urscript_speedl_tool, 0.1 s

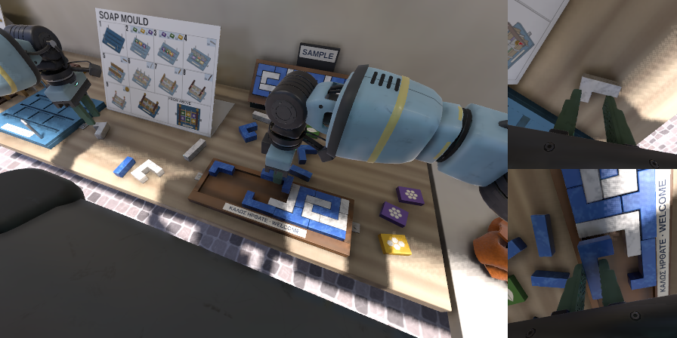R 62 406 288, 0 100 0, -35 0 -94, 19. L -498 409 509, 0 100 0, 10 0 -100, 30. Base. Head 21 53. Camera 1328, 0 80 60, 100 0 0

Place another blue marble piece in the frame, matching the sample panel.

speedl(in_tool([0.000, 0.000, 0.000, 0.00, 0.00, 0.00]), a=5) # right
rq_move(233) # right
speedl(in_tool([-0.018, -0.008, 0.004, 0.00, -0.01, 0.09]), a=5) # left
rq_move(186) # left
set_base([0.000, 0.000, 0.00])
set_head([0.00, 0.00])
